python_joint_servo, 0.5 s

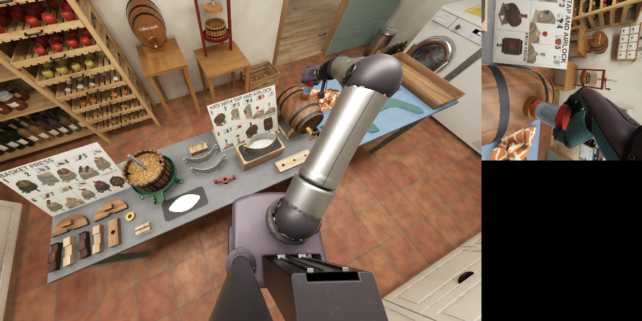R joints 28 51 8 66 -140 -31 49, 739 -232 335, 49 -45 -75, 50 84 -19, 17, tips 13 23 124, 15 66 124, 7 45 63, -11 43 56, -22 42 50. Torso joints 806. Base. Camera 4 152 911, 45 -1 -89, -2 -100 0
arm.servo_j([0.497, 0.893, 0.135, 1.160, -2.445, -0.548, 0.852])
arm.gripper.move(0.017)
arm.move_thumb(0.013, 0.023, 0.124)
arm.move_index(0.015, 0.066, 0.124)
arm.move_middle(0.007, 0.045, 0.063)
arm.move_ring(-0.011, 0.043, 0.056)
arm.move_little(-0.022, 0.042, 0.050)
torso.move(0.806)
base.move(0.000, 0.000, 0.000)

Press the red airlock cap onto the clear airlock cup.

arm.servo_j([0.491, 0.872, 0.118, 1.163, -2.448, -0.579, 0.867])
arm.gripper.move(0.002)
arm.move_thumb(0.019, 0.047, 0.117)
arm.move_index(0.017, 0.049, 0.119)
arm.move_middle(0.007, 0.045, 0.062)
arm.move_ring(-0.010, 0.042, 0.056)
arm.move_little(-0.021, 0.041, 0.051)
